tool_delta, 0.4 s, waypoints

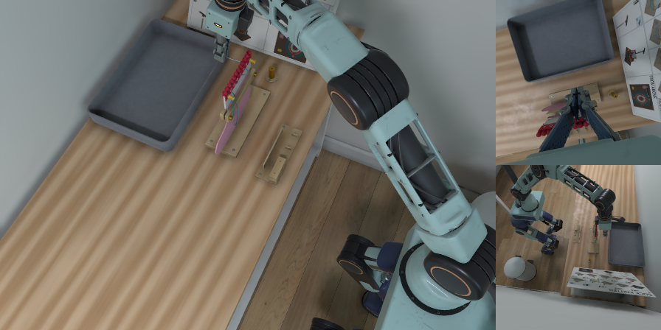R -84 842 717, -17 98 9, 42 -1 91, 1. Base. Camera 1825, -2 89 45, 100 3 0

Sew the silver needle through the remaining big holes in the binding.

R496500499500500500499 B500500500
